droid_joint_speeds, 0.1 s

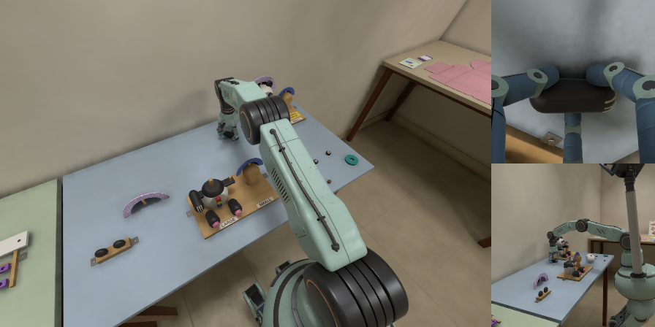R joints 10 62 43 1 67 -19, 661 -116 17, 0 0 -100, 99 15 0, 35, tips 0 -23 145, 20 11 145, -26 15 146. Torso joints 273. Base. Head -31 52. Camera 37 171 675, 53 -32 -79, -51 -86 0

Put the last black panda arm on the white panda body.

[0.00, -0.03, -0.01, 0.00, 0.04, 0.00, 0.86, 0.000, 0.000, 0.000, 0.000, 0.000, 0.000, 0.000, 0.000, 0.000, 0.000, 0.000, 0.000, 0.00, 0.00, 0.00]
